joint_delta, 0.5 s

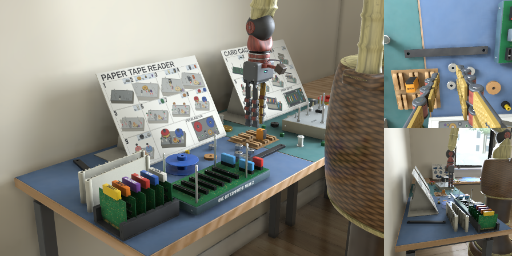R joints -16 38 22 109 2 10 -11, 485 131 115, -1 0 -100, -41 91 1, 30. Torso joints 357. Base. Camera -691 822 538, 88 -36 -32, -38 -93 -1

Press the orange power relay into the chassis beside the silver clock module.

R587545475417481560432500 B500500500
